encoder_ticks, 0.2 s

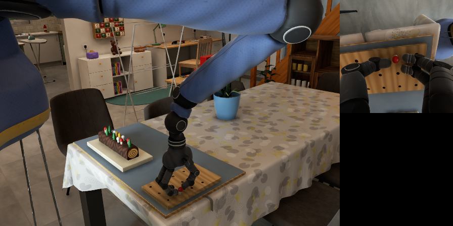R joints 76 64 -122 119 -52 -26 -1, 470 -398 41, 1 0 -100, -76 64 0, 23, tips 0 -24 158, 15 22 160, -15 22 160. Torso joints 893. Camera -398 -737 670, 87 36 -34, 37 -93 -4
2912,2774,663,3407,1455,1748,2032,23,0,-24,158,15,22,160,-15,22,160,893

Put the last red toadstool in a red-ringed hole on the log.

2912,2774,663,3407,1457,1747,2032,20,0,-20,158,15,20,160,-15,19,160,893
